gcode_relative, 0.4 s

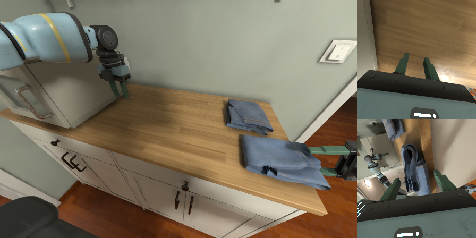R 538 -312 910, 2 93 -36, -1 -36 -93, 87. L 607 405 999, -1 1 -100, -1 -100 -1, 39. Base. Camera 220 25 1246, 75 22 -63, 29 -96 0

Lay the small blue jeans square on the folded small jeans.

T1 G91 G1 X-0.1 Y0.2 Z0.4 A0.0 B0.0 C0.0 S75.2
